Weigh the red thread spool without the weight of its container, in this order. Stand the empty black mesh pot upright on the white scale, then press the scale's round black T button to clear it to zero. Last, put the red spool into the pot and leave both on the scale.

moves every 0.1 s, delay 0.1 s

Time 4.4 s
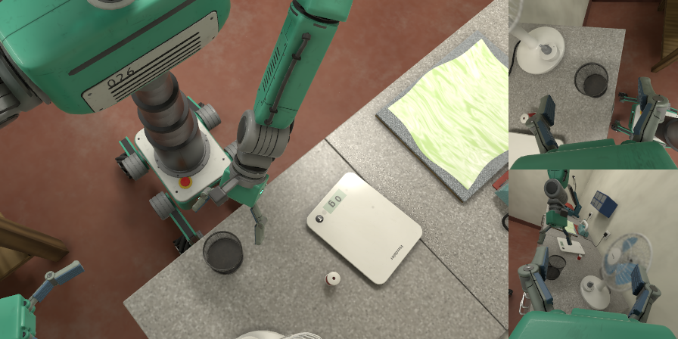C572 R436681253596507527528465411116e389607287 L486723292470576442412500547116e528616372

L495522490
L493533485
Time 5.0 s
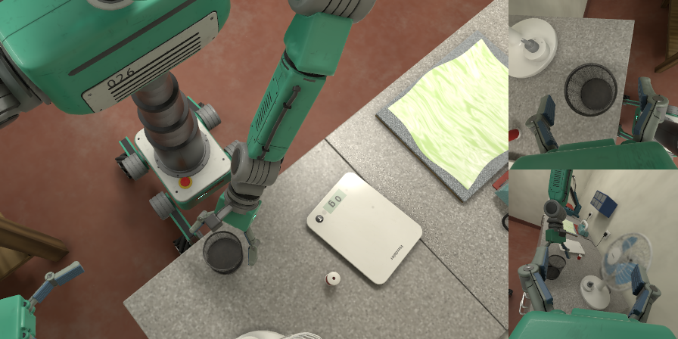C572 R436681252596507527528465411116e389607287 L483740283469576443412500547116e526629359

L497514495
L499506499
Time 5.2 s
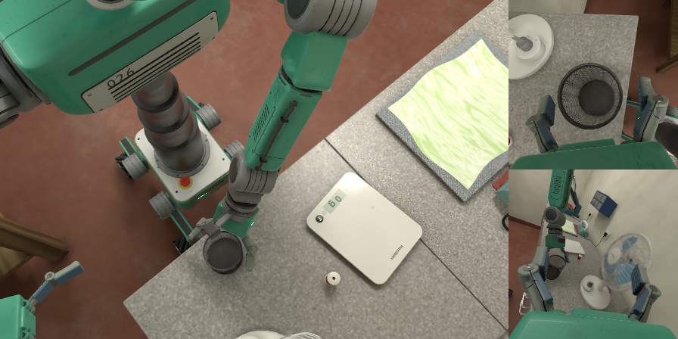C572 R436681253596507527528465411116e389607287 L482745281469576443412500547116e525634355

hold
hold
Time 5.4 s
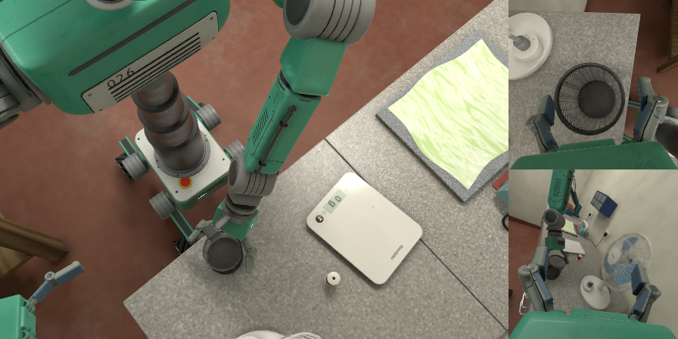C572 R436681253596507527528465411116e389607287 L482746281470576442412500547116e525635354

hold
L500498501500500500460
L500498501500500500460
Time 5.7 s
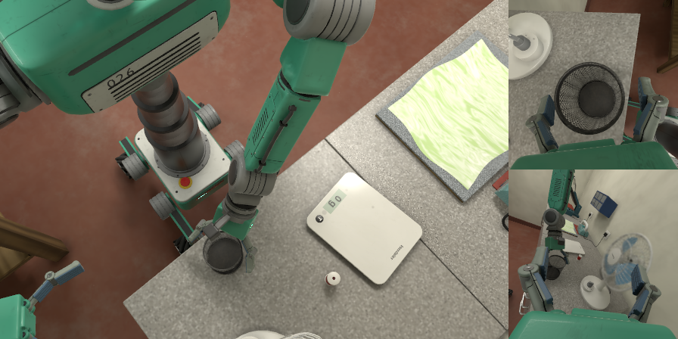C572 R436681253596507527528465411116e389607287 L482746281470576442412500547116e525635354

L500498501500500500460
L500498502500500500460
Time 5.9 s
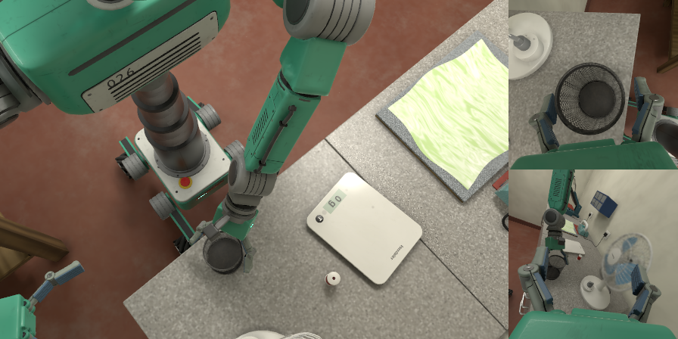C572 R436681253596507527528465411116e389607287 L482746281470576443412500547099e525635354

L500498502500500500460
L500499501500500500490
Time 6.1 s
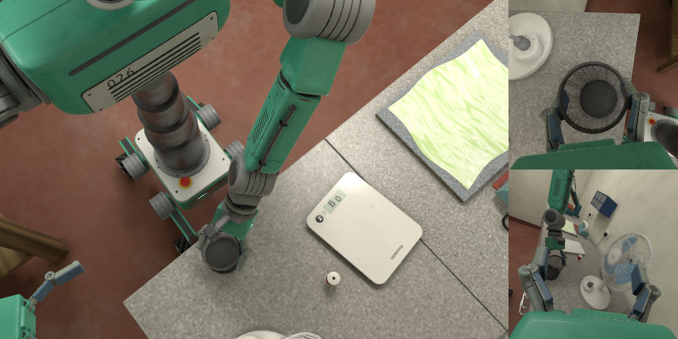C572 R436681253596507527528465411116e389607287 L482746281470576443412500547081e525635354

L500499501500500500490
L500499501500500500490
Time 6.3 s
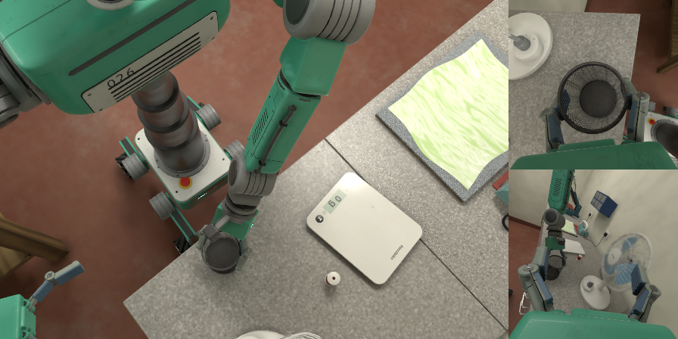C572 R436681253596507527528465411116e389607287 L482746280469576443412500547080e525635354

L501496502
L502486502
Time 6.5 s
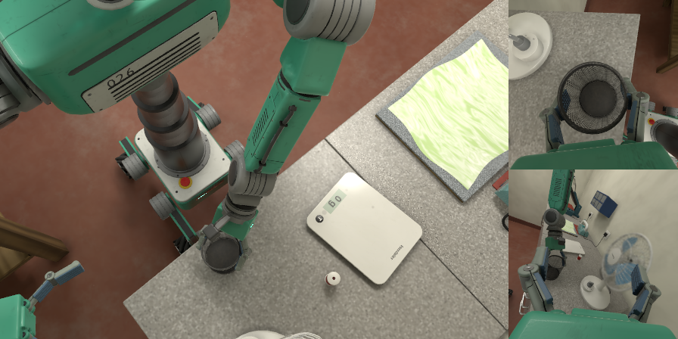C572 R436681253596507527528465411116e389607287 L482746281469576443412500547080e525635354

L505473502499499500500
L518465504499496500500
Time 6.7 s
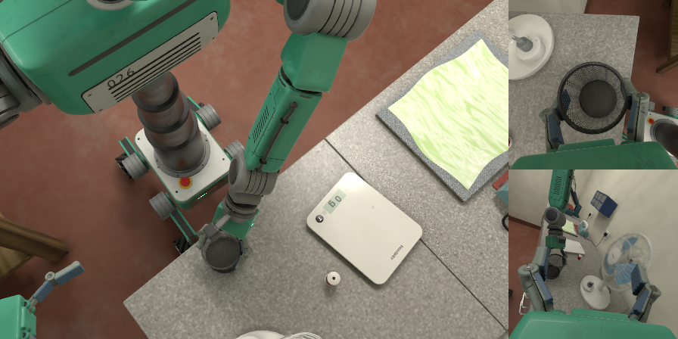C572 R436681252596507527528465411116e389607287 L482743281470576443412500547080e525634355

L532466507500491500500
L545477510500487500500
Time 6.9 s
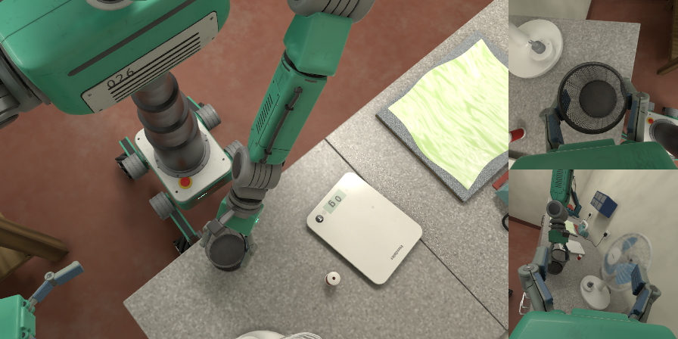C572 R436681253596507527528465411116e389607287 L486736281472576441410500543080e525629359

L551488511500486500500
L554496511500485500500
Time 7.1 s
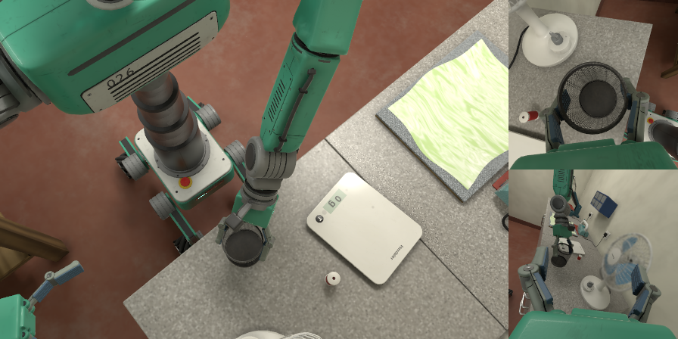C572 R436681253596507527528465411116e389607287 L496732283478576439406500534080e528624364

L555497511500484500500
L554497511500484500500
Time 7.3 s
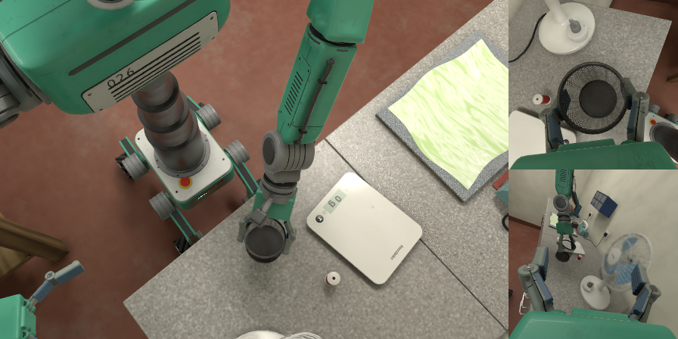C572 R436681253596507527528465411116e389607287 L507732285484576437403500524080e531622367

L554497511500484500500
L554498511500484499500
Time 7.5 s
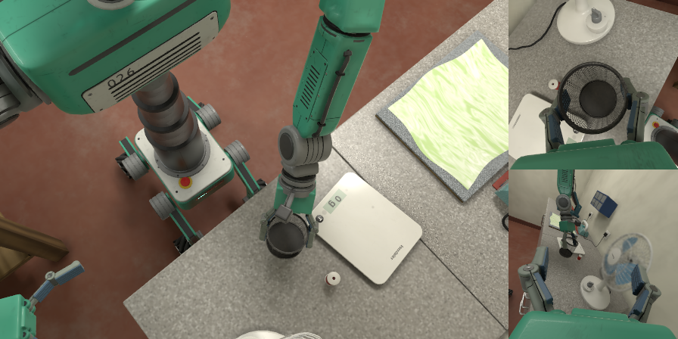C572 R436681253596507527528465411116e389607287 L518731287491576435401499513080e535621371

L554497511500484499500
L554497511500484500500
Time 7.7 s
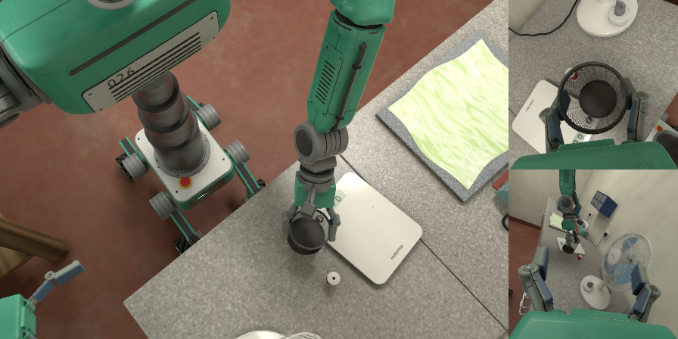C572 R436681253596507527528465411116e388607287 L530731290499576435400500502080e537621373

L554497512500484500500
L554497512500485499500
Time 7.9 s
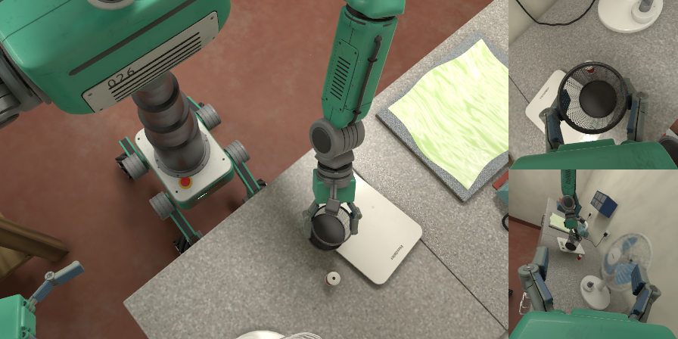C572 R436681253596507527528465411116e388607287 L541731292506576435400499491080e540620376

L554498512500485499500
L549503511500489500500
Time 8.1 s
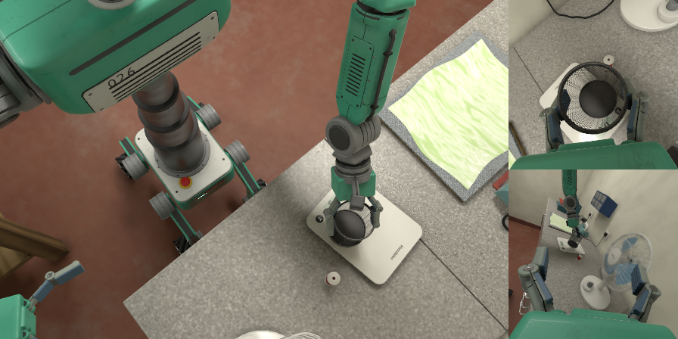C572 R436681253596507527528465411116e388607287 L552730294513576436402500480080e542620378

L541508509500493500500
L528512507
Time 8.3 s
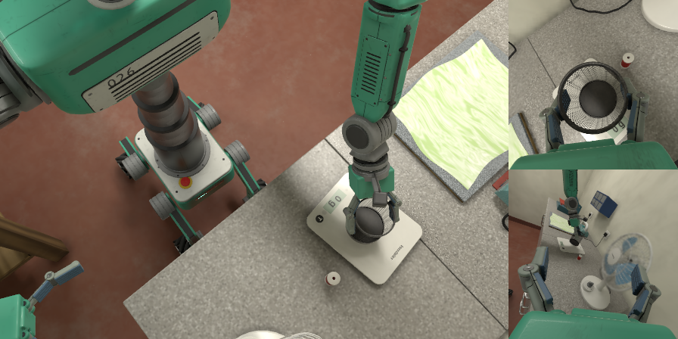C572 R436681253596507527528465411116e388607287 L561732296517576437404500473080e545621379

L514513504
L504509503
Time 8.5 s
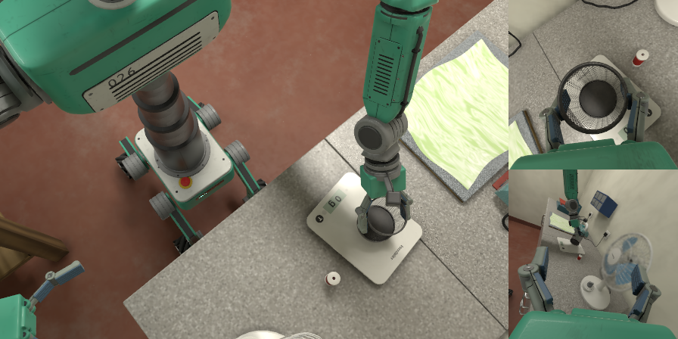C572 R436681253596507527528465411116e388607287 L567735297518576438404500472080e549624380

hold
hold
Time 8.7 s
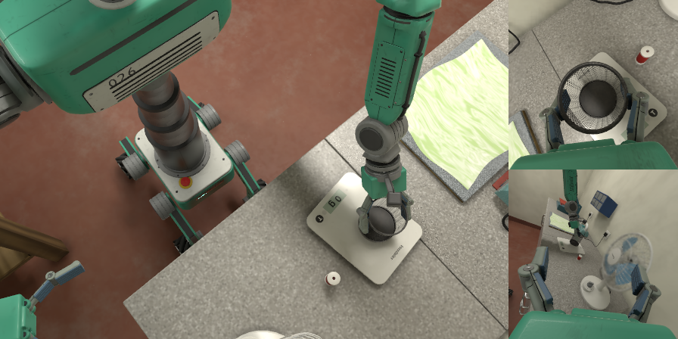C572 R436681253596507527528465411116e388607287 L567737297518576438404500472080e551626380

hold
L499505501
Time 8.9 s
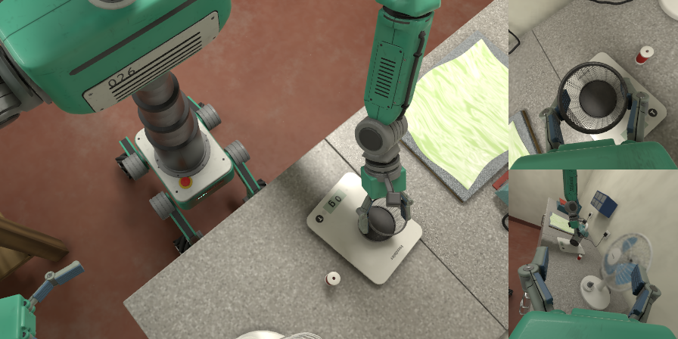C572 R436681253596507527528465411116e388607287 L567736297519576438404500472080e551626380

L500512501
L500512501
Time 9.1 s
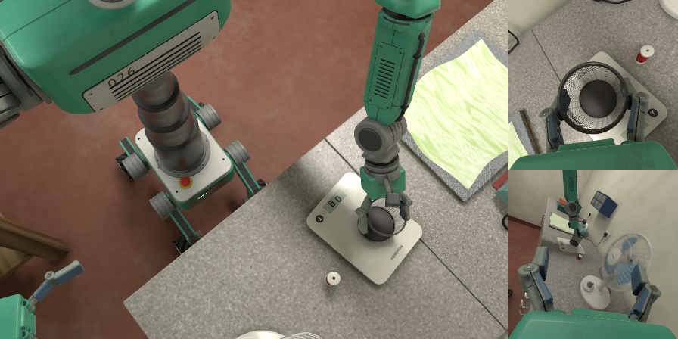C572 R436681253596507527528465411116e388607287 L567738297518576438404500472080e551626380

L500507501
L499502502
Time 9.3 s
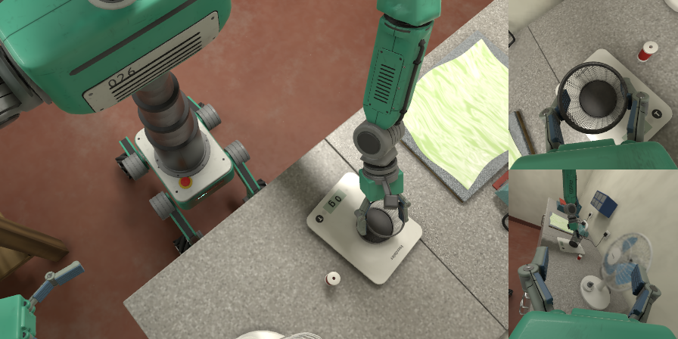C572 R436681253596507527528465411116e388607287 L567741297519576438404500472080e552629379

hold
L500499502
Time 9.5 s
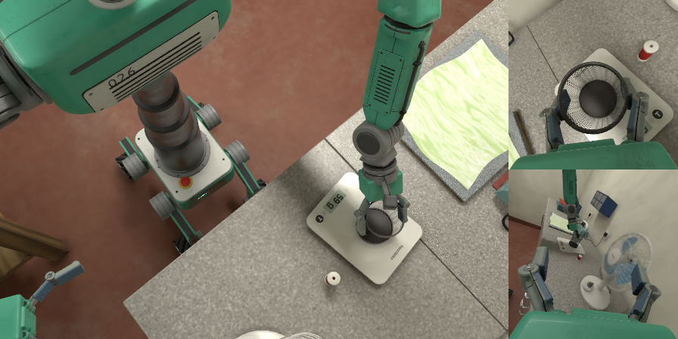C572 R436681253596507527528465411116e388607287 L567741297519576437404500472080e553629378

hold
L501499501500499500534
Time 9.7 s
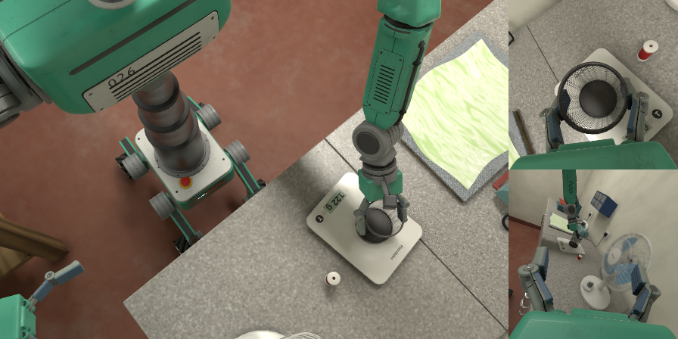C572 R436681253596507527528465411116e388607287 L567741297518576438404500472080e553629378

hold
L500499501
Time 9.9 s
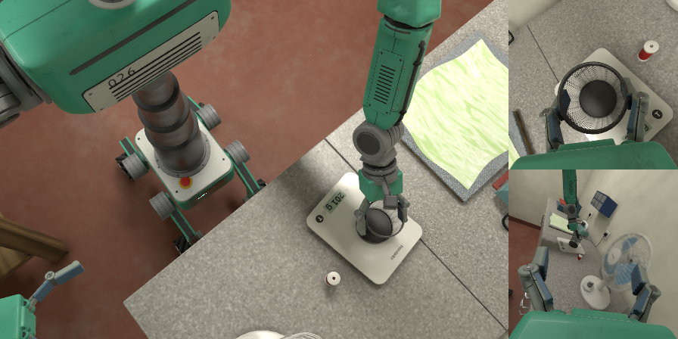C572 R436681253596507527528465411116e388607287 L567741297519576438404500471080e553629378

hold
hold
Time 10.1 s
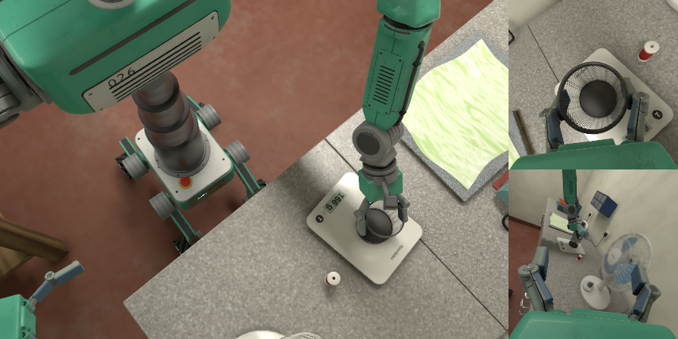C572 R436681253596507527528465411116e388607287 L567741297519576438404500471088e553629378

hold
L499498503
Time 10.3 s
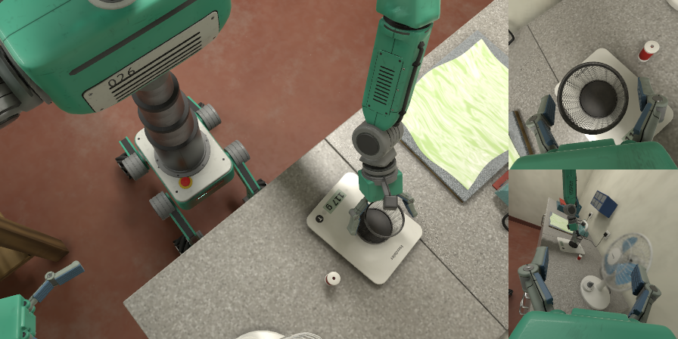C572 R436681253596507527528465411116e388607287 L567741297519576438404500471116e552629378

L497496511
L495493520
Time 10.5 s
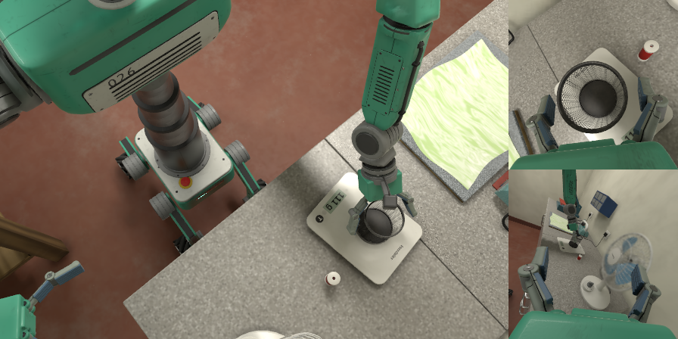C572 R436681253596507527528465411116e388607287 L567741297519576438404500471116e552629378

L492489529
L490487534
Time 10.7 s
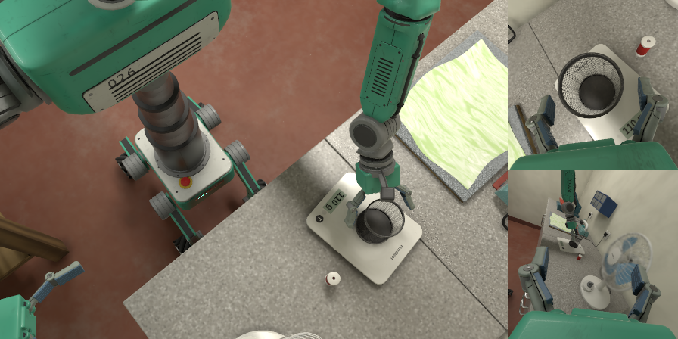C572 R436681253596507527528465411116e388607287 L565740302519576438404500471116e553627381

L487487536
L486488534
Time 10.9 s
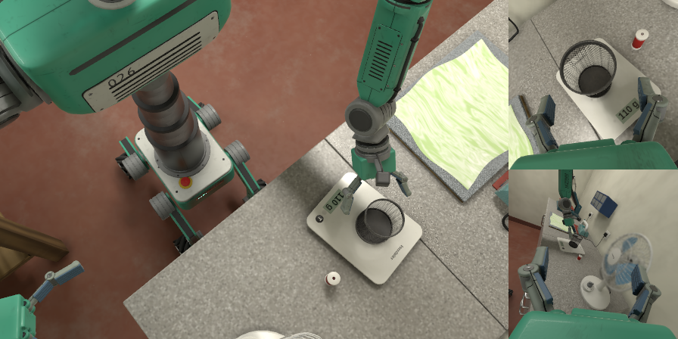C572 R436681253596507527528465411116e388607287 L563737309519576438404500471116e554624386

L486490527
L488492519
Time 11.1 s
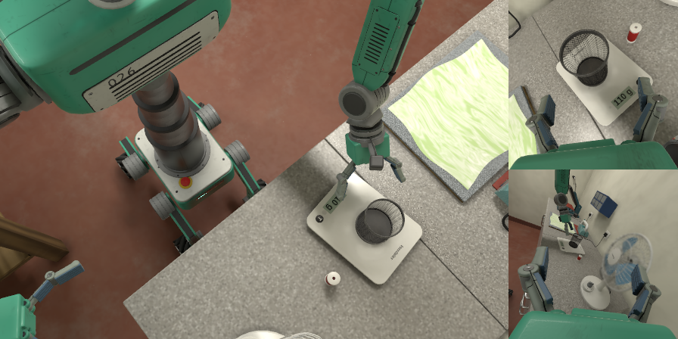C572 R436681253596507527528465411116e388607287 L560735315519576438404500471116e554621391

L493496510
hold
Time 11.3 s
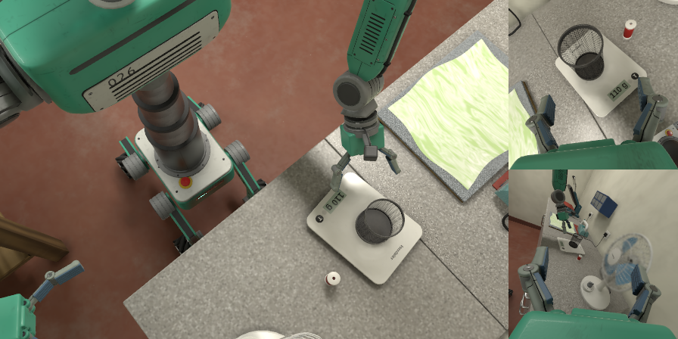C572 R436681253596507527528465411116e388608287 L558734319519576438404500471116e553619393

hold
L500499501
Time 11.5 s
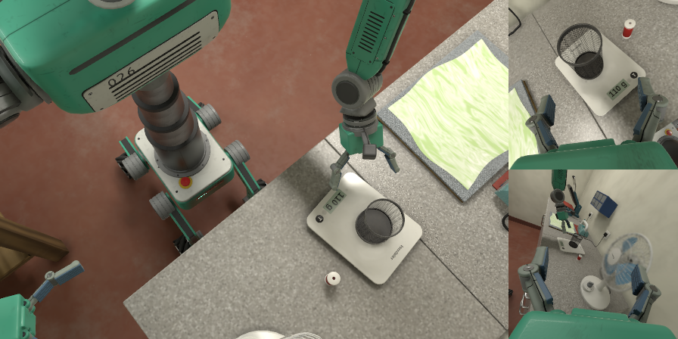C572 R436681253596507527528465411116e388608287 L557734319519576438404500471116e553619394

L498499501500501500460
L492502496500503499460
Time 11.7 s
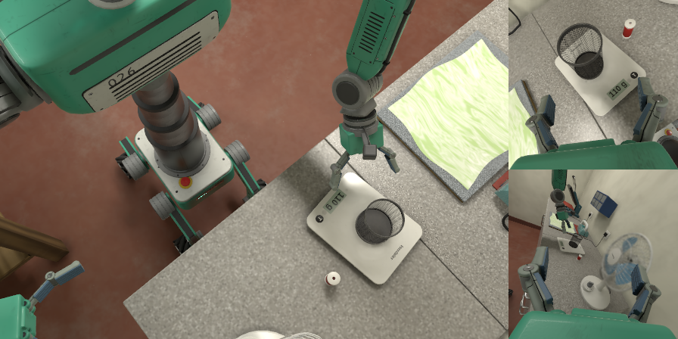C572 R436681253596507527528465411116e388608287 L557734319519576438404500471116e553619394

L486506489501505498460e490504478
L478511481503508496460e483506466
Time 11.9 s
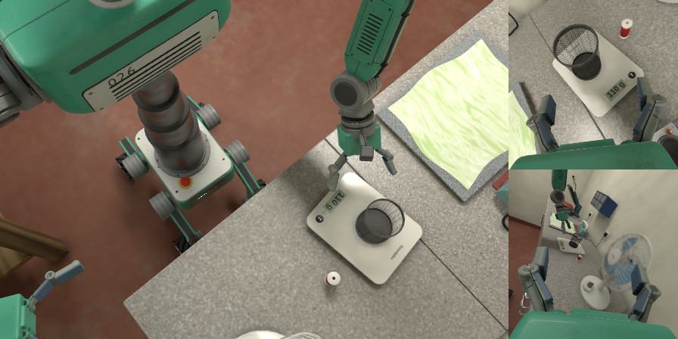C572 R436681253596507527528465411116e388608287 L555735317518576437404501473107e553619393

L471514475503511495460e478509460
L466517473503512495460e476512459
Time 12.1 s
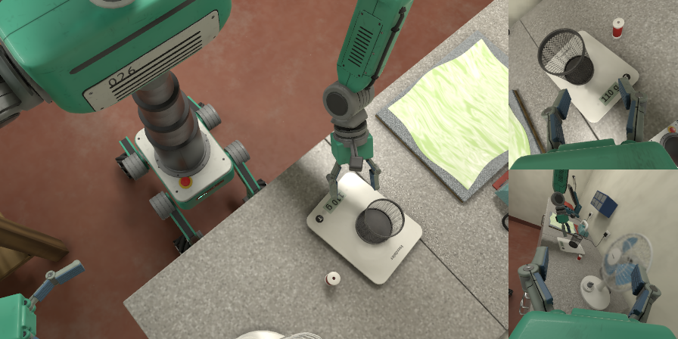C572 R436681253596507527528465411116e388607287 L551738313516577438402504480076e549620386

L467519474503512495460e476515460
L473522479503509496460e482519465
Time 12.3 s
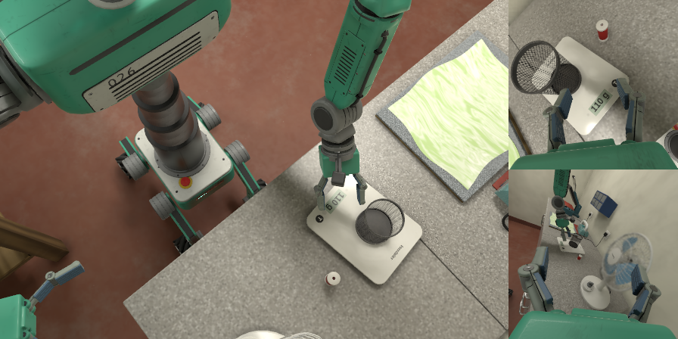C572 R436681253596507527528465411116e388608287 L544742307514578439401508488062e544622378

L481524486502506497460
L490521493500503499468
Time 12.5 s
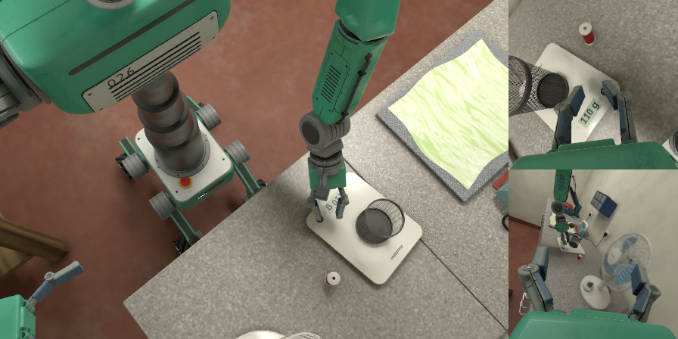C572 R436681252596507527528465411116e388607287 L539747302513579440401511494027e540625370

L497515499
L501507502
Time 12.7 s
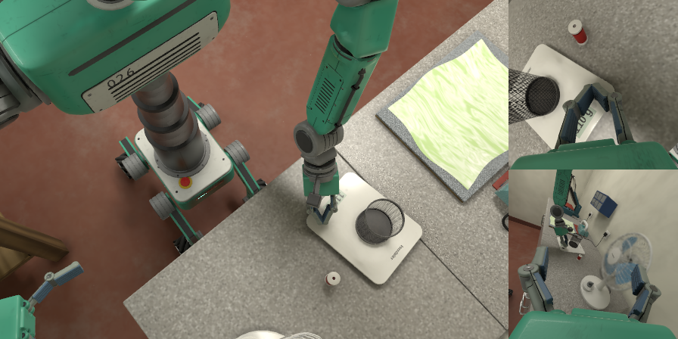C572 R436681252596507527528465411116e388607287 L537751301512579440401512496000e539629366

L501502502500500500500
hold
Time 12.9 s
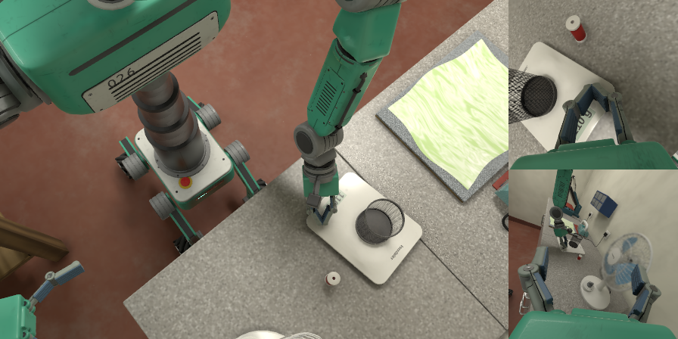C572 R436681253596507527528465411116e388607287 L537753301512579439401512496000e541631365

hold
hold
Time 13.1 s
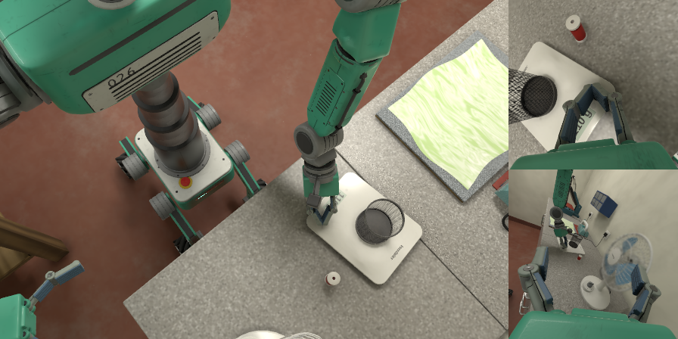C572 R436681253596507527528465411116e388607287 L537753301512579440401512496000e540631365

L500501502
L500503502
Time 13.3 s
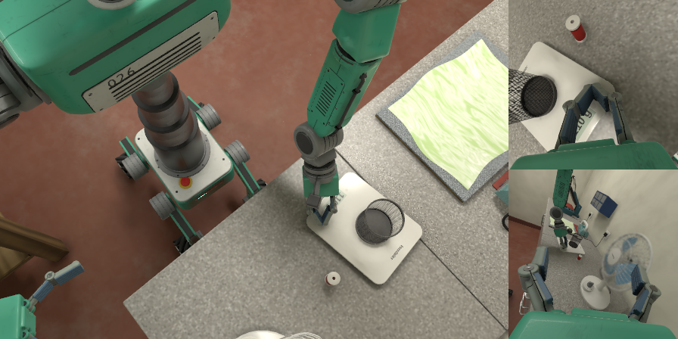C572 R436681253596507527528465411116e388607287 L537753301512579440401512496000e540631365

L500504501
L500504501
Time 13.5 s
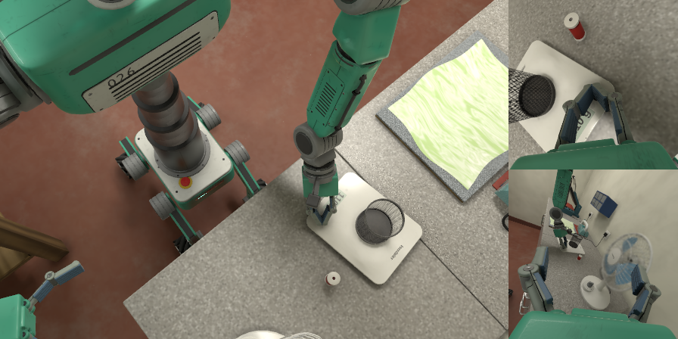C572 R436681253596507527528465411116e388607287 L537754301512579440401512496000e541632365

L500505501
L500506501
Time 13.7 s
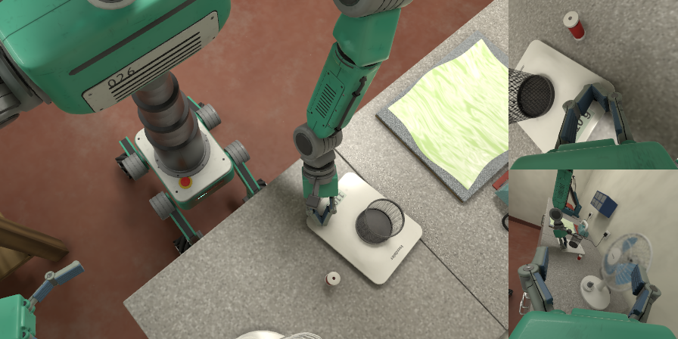C572 R436681253596507527528465411116e388607287 L537755301512579439401512496000e541633364

L500498501
hold
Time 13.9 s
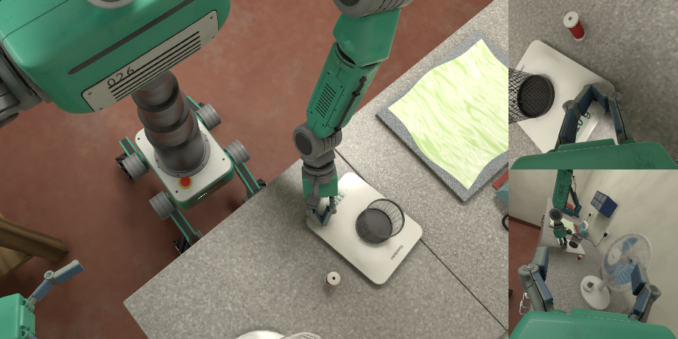C572 R436681253596507527528465411116e388607287 L537755301512578439401512496000e542633364

L500499501
hold
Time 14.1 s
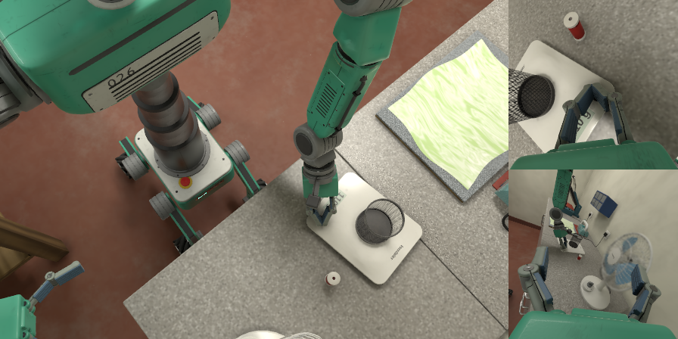C572 R436681253596507527528465411116e388608287 L537754301512579440401512496000e541633365

hold
hold
L500492502
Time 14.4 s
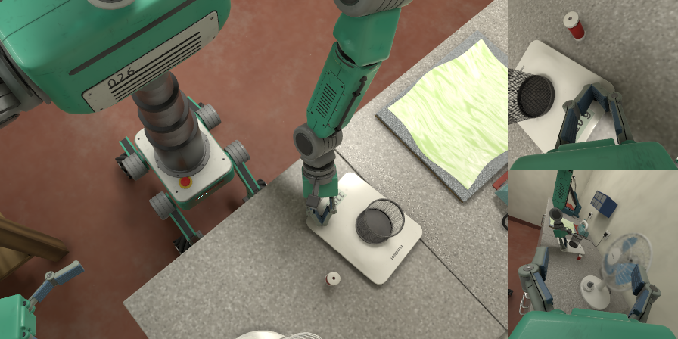C572 R436681253596507527528465411116e388607287 L537754301512579440401512496000e541633365

L500484502
L500475505
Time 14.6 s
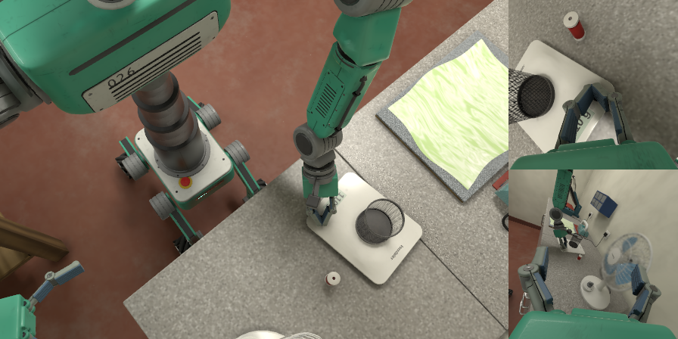C572 R436681253596507527528465411116e388607287 L537754301512579440401512496000e541632365

L499472508
L499480507
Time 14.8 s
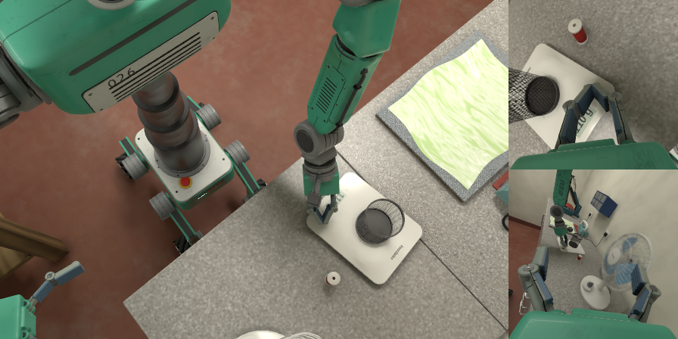C572 R436681253596507527528465411116e388607287 L537749302512579440401512496000e540628367

hold
hold
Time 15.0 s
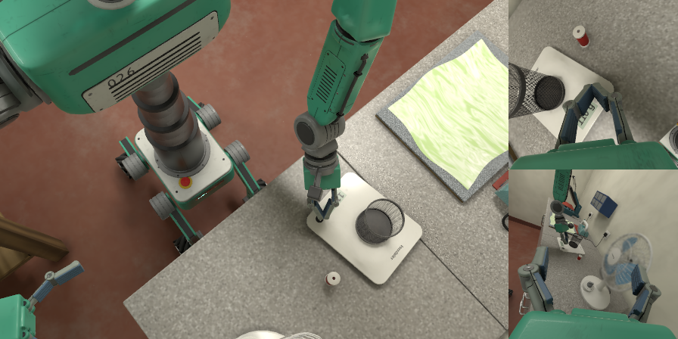C572 R436681253596507527528465411116e388607287 L536745303512579439401512496000e539624370

hold
hold
